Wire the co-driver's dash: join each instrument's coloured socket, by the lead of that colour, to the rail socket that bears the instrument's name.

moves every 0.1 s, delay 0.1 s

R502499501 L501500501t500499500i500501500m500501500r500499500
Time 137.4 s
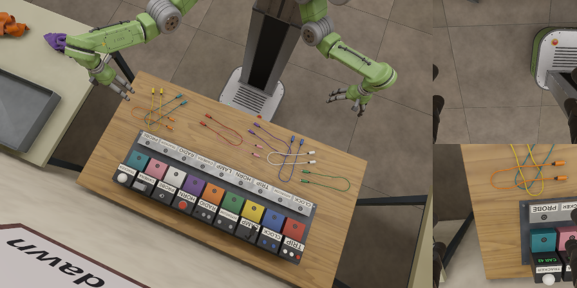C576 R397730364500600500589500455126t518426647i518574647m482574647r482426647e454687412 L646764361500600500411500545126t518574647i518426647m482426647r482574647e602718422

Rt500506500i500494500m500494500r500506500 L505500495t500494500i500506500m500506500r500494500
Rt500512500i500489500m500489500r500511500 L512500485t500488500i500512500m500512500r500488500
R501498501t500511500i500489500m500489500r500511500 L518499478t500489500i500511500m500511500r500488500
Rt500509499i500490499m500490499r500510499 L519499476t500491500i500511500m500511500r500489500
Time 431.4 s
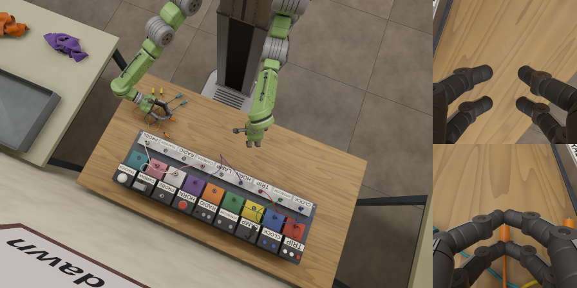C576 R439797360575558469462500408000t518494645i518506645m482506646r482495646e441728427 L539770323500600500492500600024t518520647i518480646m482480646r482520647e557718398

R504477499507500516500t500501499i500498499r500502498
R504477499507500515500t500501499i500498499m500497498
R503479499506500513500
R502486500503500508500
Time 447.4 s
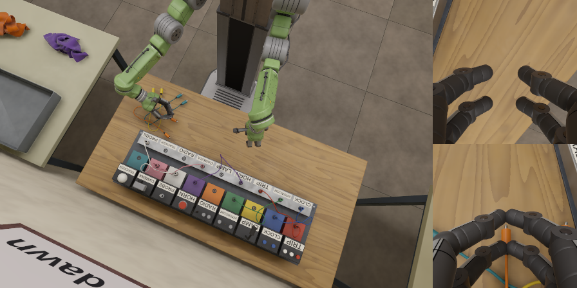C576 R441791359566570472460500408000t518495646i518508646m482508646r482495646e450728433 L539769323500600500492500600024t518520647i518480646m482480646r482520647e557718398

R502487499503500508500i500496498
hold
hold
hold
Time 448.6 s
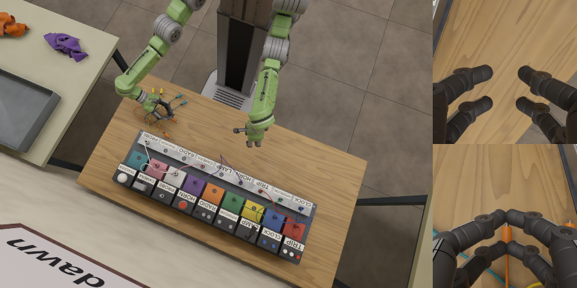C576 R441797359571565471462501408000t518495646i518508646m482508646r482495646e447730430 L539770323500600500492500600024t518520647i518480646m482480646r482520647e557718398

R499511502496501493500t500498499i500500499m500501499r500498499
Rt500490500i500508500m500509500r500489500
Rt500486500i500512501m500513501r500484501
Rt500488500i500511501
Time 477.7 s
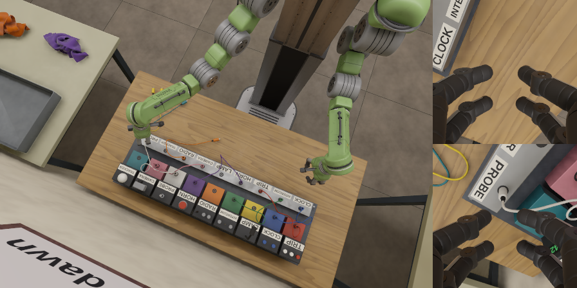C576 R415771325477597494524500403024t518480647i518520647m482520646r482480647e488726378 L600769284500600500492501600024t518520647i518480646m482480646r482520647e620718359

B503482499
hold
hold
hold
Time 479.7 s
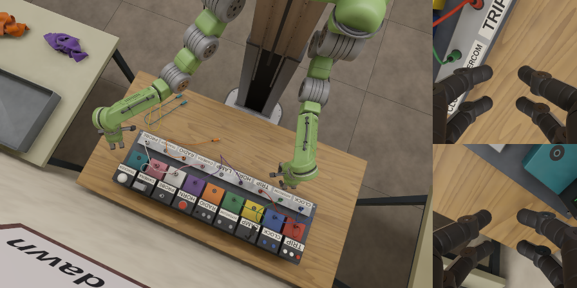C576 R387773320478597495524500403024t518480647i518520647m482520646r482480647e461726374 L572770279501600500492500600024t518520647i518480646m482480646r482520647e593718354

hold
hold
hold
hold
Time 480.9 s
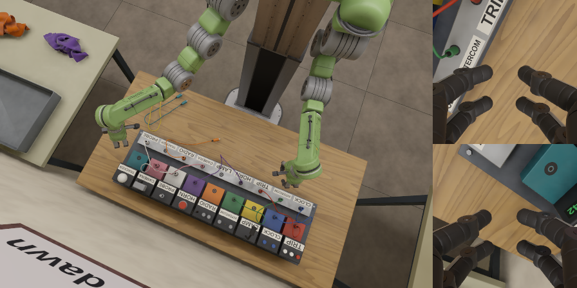C576 R395770322482598496524500403024t518480647i518520647m482520646r482480647e463726374 L575769280500600500492500600024t518520647i518480646m482480646r482520647e594718355

R548498505503500487500
R551498506504500486500
R552499506504500486500
R551500506504500486500
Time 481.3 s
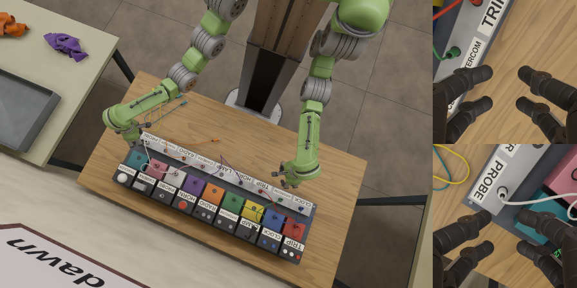C576 R414770324499600500524500403024t518480647i518520647m482520646r482480647e468729375 L575770280500600500492500600024t518520647i518480646m482480646r482520647e594718355

R551500505504500486500
R550500505504500486500
R551500505503500485500
R551501506503500485500
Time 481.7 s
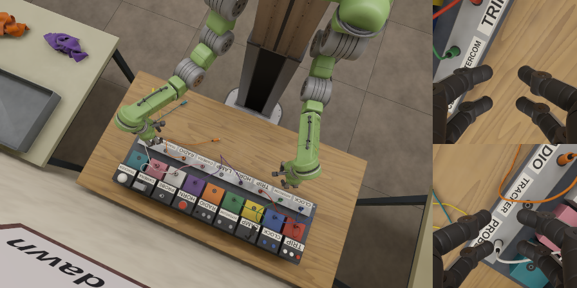C576 R435770325518598505524501403024t518480647i518520647m482520646r482480647e475725378 L575770280500600500492500600024t518520647i518480646m482480646r482520647e594718355

R552502506504500485500
R551503506504500486500
R550507505503500486500
R549511505503500486500
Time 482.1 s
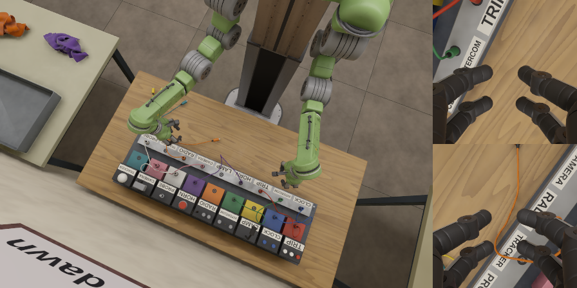C576 R456771327536593509524500403024t518480647i518520647m482520646r482480647e482719381 L575769280500600500492500600024t518520647i518480646m482480646r482520647e594718355

R548515505504500486500
R546518505504500486500
R544521504503500485500
R541523504503500486500
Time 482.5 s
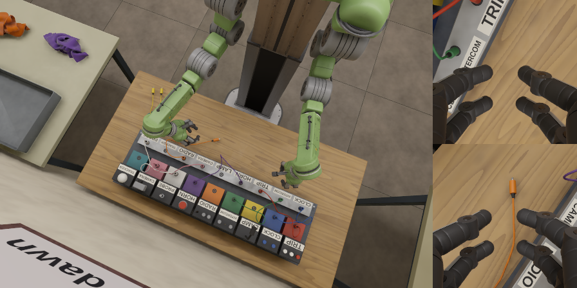C576 R476777329553584514524501403024t518480647i518520647m482520646r482480647e487719384 L575770280500600500492500600024t518520647i518480646m482480646r482520647e594718355

R536524505503500486500
R531524504503500487500
R523523503503500487500
R516522502503500487500
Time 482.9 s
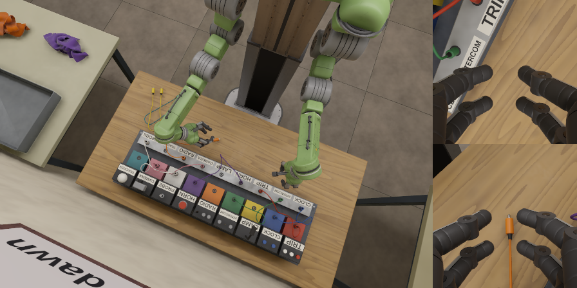C576 R491786331568571518524501403024t518480647i518520647m482520646r482480647e489724383 L575770280500600500492500600024t518520647i518480646m482480646r482520647e594718355

R510520501502500488500e487496481 Le500501499
R505516501502500490500e487495482
R502509501
hold
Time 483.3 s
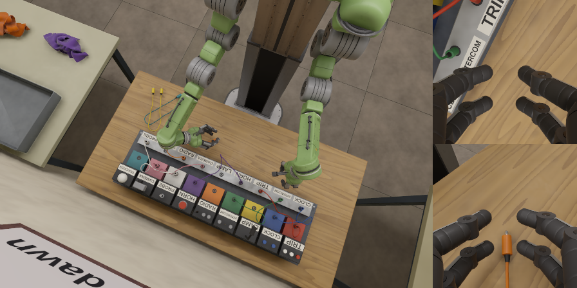C576 R497794331579557521525500403024t518480647i518520647m482520646r482480647e484724376 L575769280500600499492501600024t518520647i518480646m482480646r482520647e594718355

hold
hold
hold
hold
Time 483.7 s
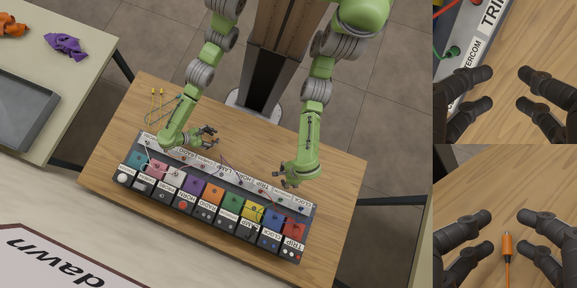C576 R497795331580557521525500403024t518480647i518520647m482520646r482480647e484725376 L575769280500600500492500600024t518520647i518480646m482480646r482520647e594718355

R499500500
hold
R499500501
hold
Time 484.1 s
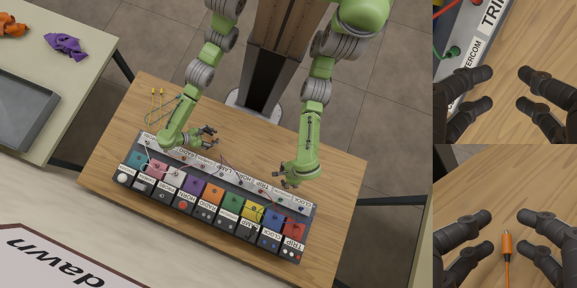C576 R497795331580557521525500403024t518480647i518520647m482520646r482480647e484725376 L575770280500600500492500600024t518520647i518480646m482480646r482520647e594718354

hold
hold
R500506500500500499500t500501500i500499500m500499500r500502500
R500513499t500507498i500489496m500490497r500511496
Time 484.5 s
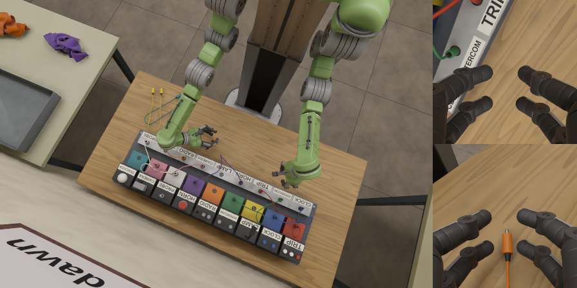C576 R496796331580557521525500403024t518480647i518520647m482520646r482480647e484725376 L575770280500600500492500600024t518520647i518480646m482480646r482520647e594718355

R500517500t500502500i500497500m500498500r500503500
R500515500t500505499i500493498m500493498r500507498
R500512501t500512495i500483493m500483493r500517493
R500509501500499500500t500501500i500498500m500498500r500502500
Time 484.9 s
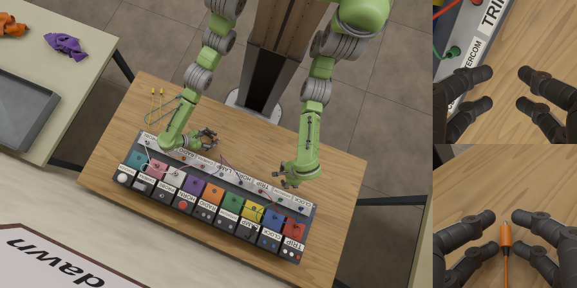C576 R496802330581555521525500403012t518485645i518513645m482514645r482487645e482728374 L575770280500600500492500600024t518520647i518480646m482480646r482520647e594718354

R500505501t500496502i500507503m500506503r500493503
Rm500511504r500488504
Rr500491503
R501499501m500502501r500497501
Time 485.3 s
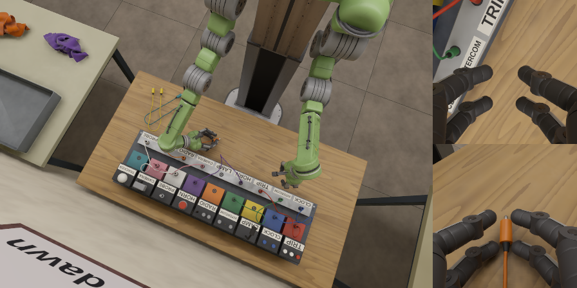C576 R496804330580555522526500403014t518484646i518515646m482516646r482484646e481729372 L575770280500600500492500600024t518520647i518480646m482480646r482520647e594718355

hold
Rr500501500
Rm500499500
R501499500r500501500
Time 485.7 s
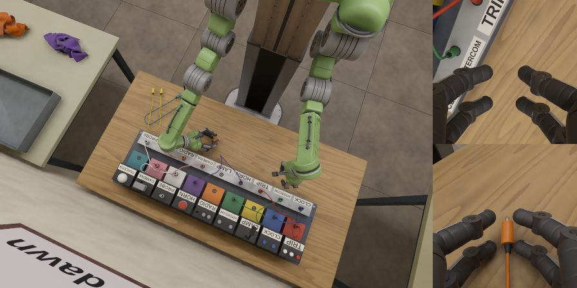C576 R496804330580555522526500403016t518484646i518516647m482517647r482483647e481729372 L575770280500600500492500600024t518520647i518480646m482480646r482520647e594718355

R502500500499501500500
R502501500
R501502501
hold
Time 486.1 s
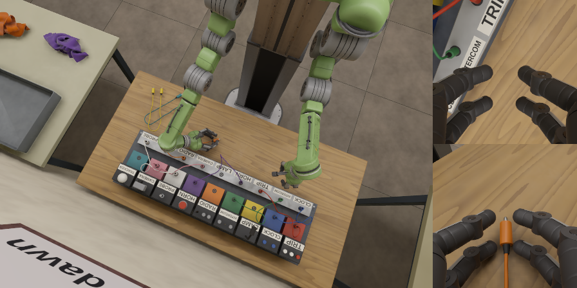C576 R496804330581556520525500403016t518484646i518516647m482516647r482483647e482729373 L575769280500600500492500600024t518520647i518480646m482480646r482520647e594718354

Rt500502500i500498500m500497500r500503500
Rt500505500i500495500m500495500r500505500
Rm500495500
R501502502500500500500t500505500i500495500m500494500r500506500
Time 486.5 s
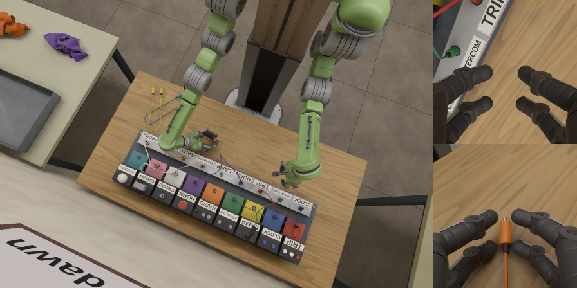C576 R496804330580556521525500403010t518487646i518513647m482514647r482483647e481729372 L575770280500600500492500600024t518520647i518480646m482480646r482520647e594718354

Rt500505500i500495500m500494500r500507499
Rt500505500i500495500m500494500r500507499
Rt500505500i500495500m500494499r500508499
Ri500496500
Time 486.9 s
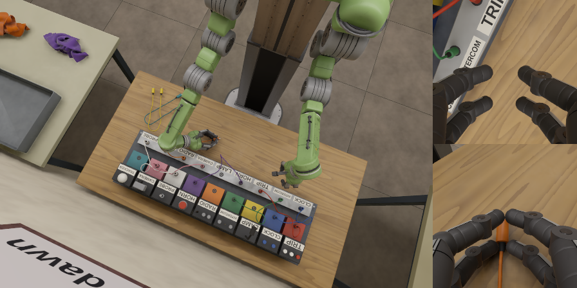C576 R496804330580556521525500403000t518493647i518508647m482508647r482485648e481729372 L575769280500600500492500600024t518520647i518480646m482480646r482520647e594718354

Rm500498500r500505499
Rt500503498i500494497m500494497r500509496
hold
Rt500505498i500493497m500493497r500510497
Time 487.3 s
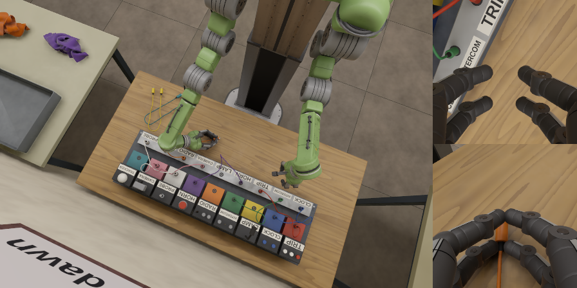C576 R496804330580556521525500403000t518494647i518507647m482505647r482485648e481729372 L575769280500600500492500600024t518520647i518480646m482480646r482520647e594718354

hold
Rt500509496i500488494m500488495r500516494
Rt500518490i500473485m500475485r500530485
R502501500t500527483i500462473m500464474r500542474
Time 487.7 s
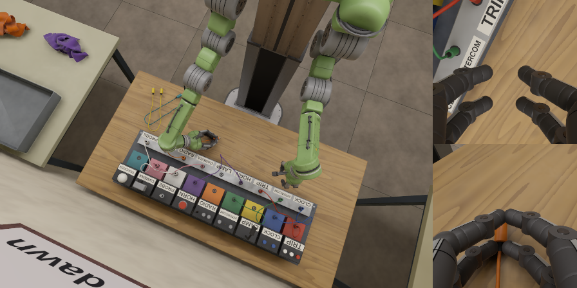C576 R496804330580556521525500403000t518495646i518506647m482504646r482485647e481729372 L575769280500600500492500600024t518520647i518480646m482480646r482520647e594718354

R501500500t500526483i500462473m500464473r500542474
Rt500526483i500463473
hold
hold
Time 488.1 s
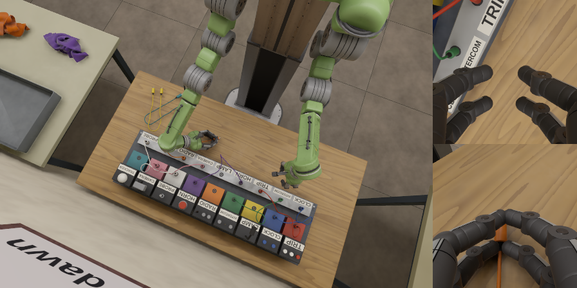C576 R496804330580556521525500403000t518496646i518505646m482504646r482486647e482729372 L575770280500600500492500600024t518520647i518480646m482480646r482520647e594718354

hold
R501499501
R501493501
R501486501500500501500
R502481501499500505500
R504479502497500510500
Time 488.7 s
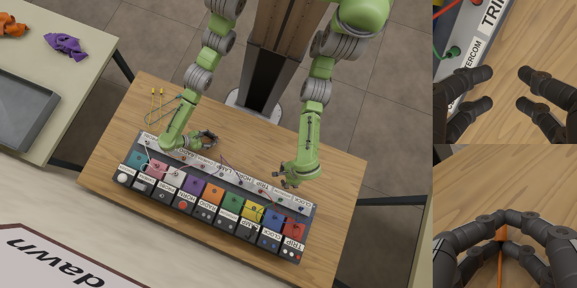C576 R496802330580556521525500403000t518496646i518505646m482504646r482487647e482728374 L575770280500600500492500600024t518520647i518480646m482480646r482520647e594718354

R505478502496500515500
R505478502496500517500
R504479501496500516500
R503480501496500513500
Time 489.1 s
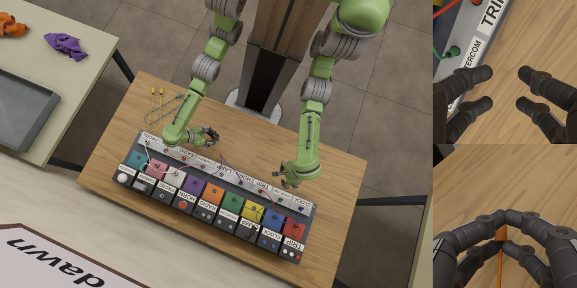C576 R498794330568572517525500403000t518496646i518505646m482504646r482487647e491726384 L575769280500600500492500600024t518520647i518480646m482480646r482520647e594718355

R502487501498500508500
R501494501
hold
R499500500500500500500
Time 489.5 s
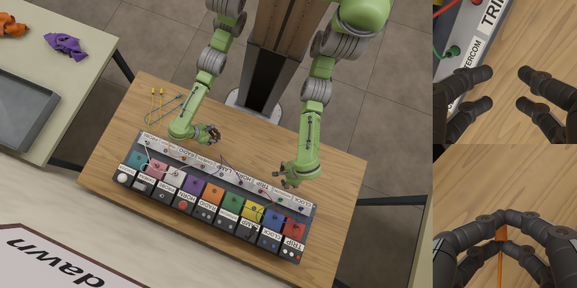C576 R498788330558580515524500403000t518496646i518505646m482504646r482487647e496724389 L575770280500600500492500600024t518520647i518480646m482480646r482520647e594718354

R500500501
hold
R501498501
R502489495498497505500
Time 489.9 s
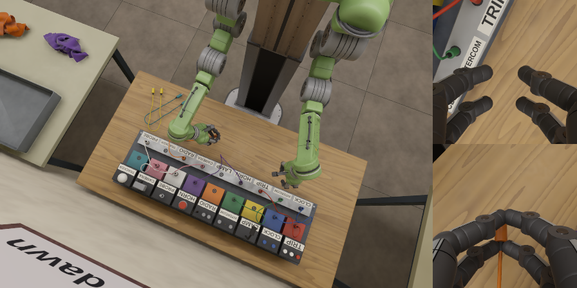C576 R498788330558580515524500403000t518496646i518505646m482504646r482487647e496724389 L575770280500600500492500600024t518520647i518480646m482480646r482520647e594718354

R503478487497495511500e506494497
R505468481495493515500e508490494
R506464479495492516500e509488492
R506462477494492516500
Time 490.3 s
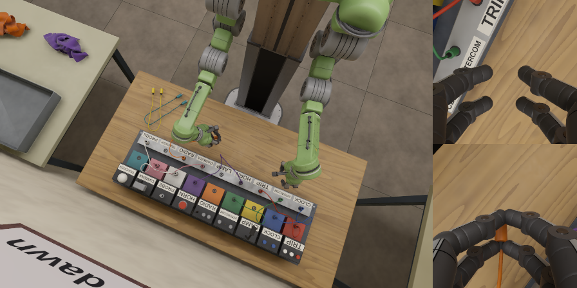C576 R499781326546588515530500405000t518496646i518505646m482504646r482487647e498722388 L575770280500600500492500600024t518520647i518480646m482480646r482520647e594718354

R505463475493492517500
R504466471493492517500
R505470467492491516500
R505479462492492516500
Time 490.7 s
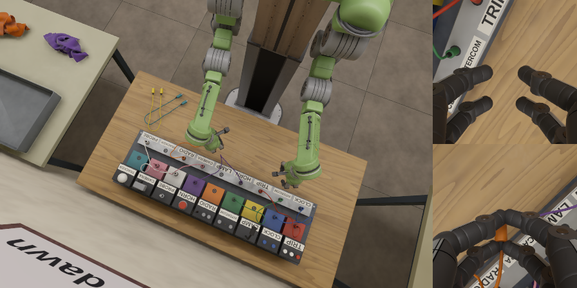C576 R500767315522597510541500409000t518496646i518505646m482504646r482487647e502716383 L575770280500600500492500600024t518520647i518480646m482480646r482520647e594718354

R505486459491492516500
R505493457490492516500
R504498457490492515500
R504503456489492515500
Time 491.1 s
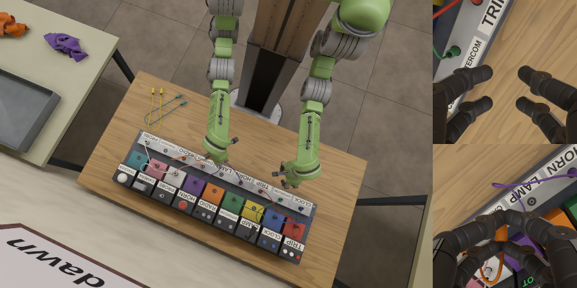C576 R501760297499600500552500414000t518496646i518505646m482504646r482487647e506716373 L575770280500600500492500600024t518520647i518480646m482480646r482520647e594718354

R503507456488491515500
R503515459488491515500
R502523463487492515500
R501531474487492514500
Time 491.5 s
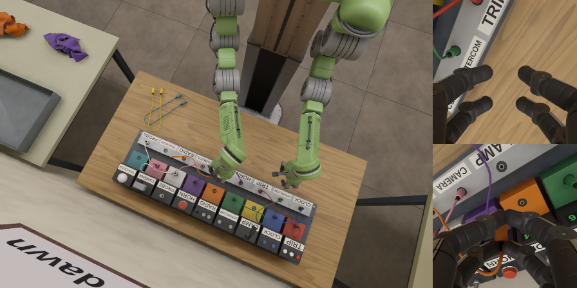C576 R502763279479597485561501421000t518496646i518505646m482504646r482487647e511720364 L575770280500600500492500600024t518520647i518480646m482480646r482520647e594718355

R500537486486491514500
R499538495487492512500
R499533500489493510500
R499525501493495506500
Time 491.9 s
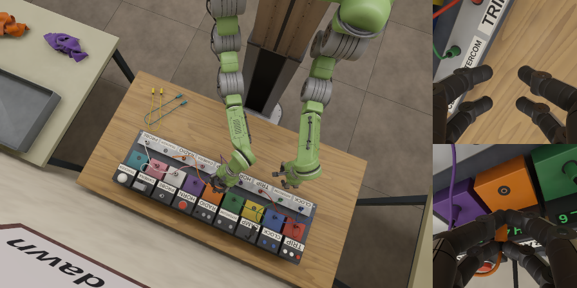C576 R502777270464587466570500428000t518496646i518505646m482504646r482487647e515729368 L575770280500600500492500600024t518520647i518480646m482480646r482520647e594718355

R499519501496498503500
R499510501
hold
hold
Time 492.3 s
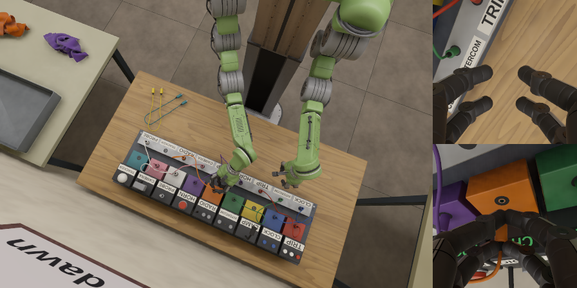C576 R502784269461582459572500431000t518496646i518505646m482504646r482487647e515733372 L575770280500600500492500600024t518520647i518480646m482480646r482520647e594718354

hold
hold
R499500501
hold
R499503500
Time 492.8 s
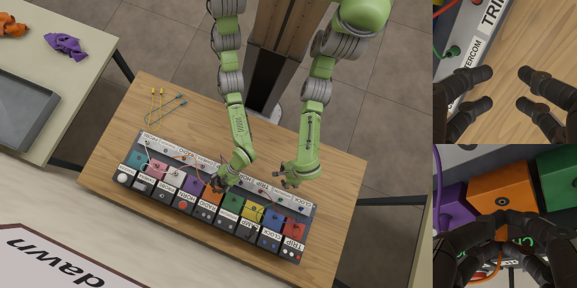C576 R502784269461582459572500431000t518496646i518505646m482504646r482487647e515733372 L575770280500600500492500600024t518520647i518480646m482480646r482520647e594718355

R499509499
R499513499
R499511500
R500509501
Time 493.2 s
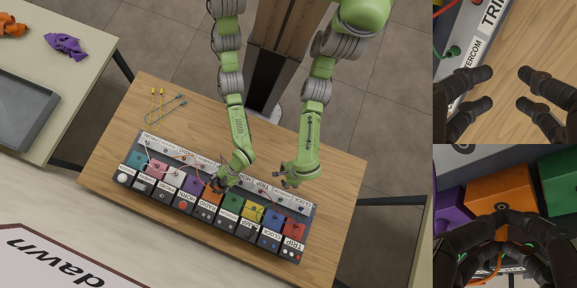C576 R502788269461582459572500431000t518496646i518505646m482504646r482487647e515734371 L575770280500600500492500600024t518520647i518480646m482480646r482520647e594718355

R500508501
R500507501
hold
hold
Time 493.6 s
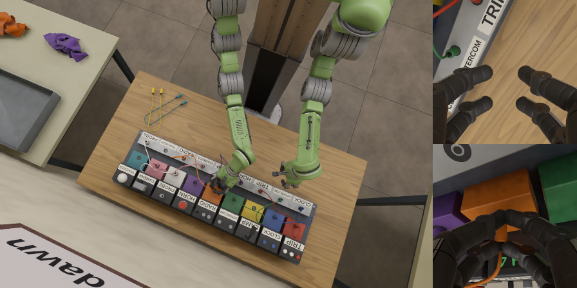C576 R502790268460582458572500431000t518496646i518505646m482504646r482487647e515734371 L575769280500600500492500600024t518520647i518480646m482480646r482520647e594718355

L499500500
hold
hold
hold
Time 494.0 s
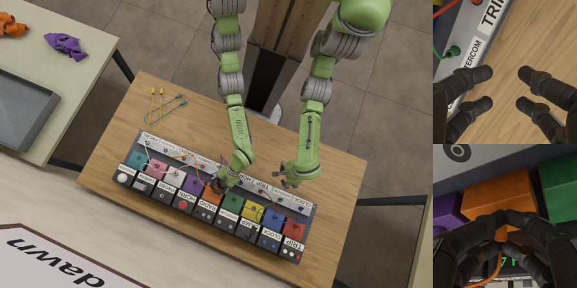C576 R502791268460582458572500431000t518496646i518505646m482504646r482487647e515734371 L575770280500600500492500600024t518520647i518480646m482480646r482520647e594718354

hold
hold
R500505504
R501508505
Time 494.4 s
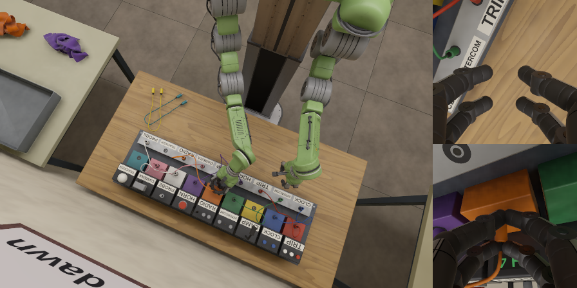C576 R502791268460582458572500431000t518496646i518505646m482504647r482487647e515734371 L575770280500600500492500600024t518520647i518480646m482480646r482520647e594718354

R501511505
R500513504
R500516503
R500518503
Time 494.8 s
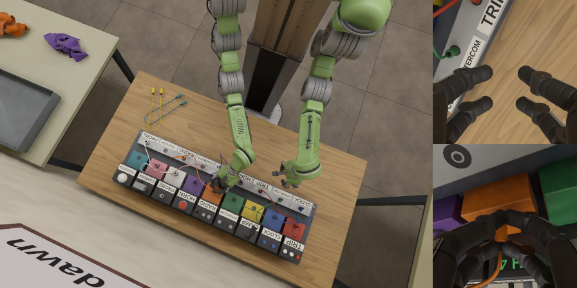C576 R502792269460581457572499431000t518496646i518505646m482504646r482487647e515734371 L575769280500600499492501600024t518520647i518480646m482480646r482520647e594718354

hold
R499513503
R499508503
R499504503
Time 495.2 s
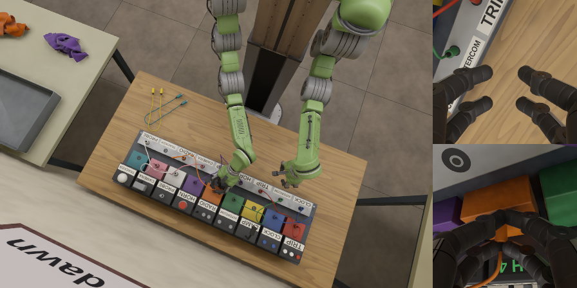C576 R502793269459581457572500431000t518496646i518505646m482504647r482487647e515735371 L575769280500600499492501600024t518520647i518480646m482480646r482520647e594718354

R499501503
R499499503
hold
R500499502
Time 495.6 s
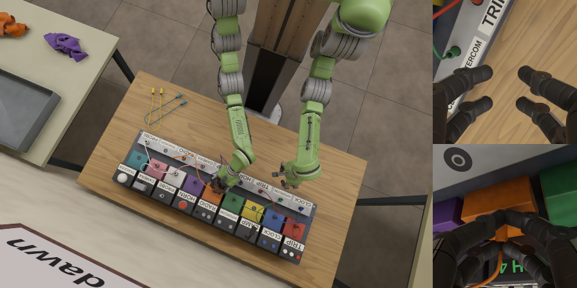C576 R502792269461582458572500431000t518496646i518505646m482505647r482487647e515735372 L575770280500600500492500600024t518520647i518480646m482480646r482520647e594718354

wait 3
Rt500518489i500472482m500472481r500532482
Rt500503497i500491495m500492494r500514494
Rt500492500i500506500m500507499r500501499
Rt500491501i500508501m500509500r500499500
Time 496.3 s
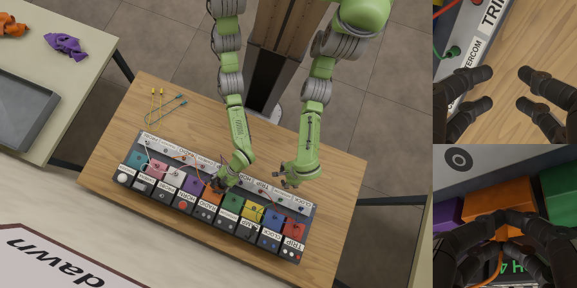C576 R502792269461582459572500431000t518495646i518505646m482505647r482488647e515735371 L575770280500600500492500600024t518520647i518480646m482480646r482520647e594718355

Rm500509501
Rt500497501i500505501m500505501r500499500
Ri500502500m500501500
R500498502t500498500i500503500m500502500r500498500
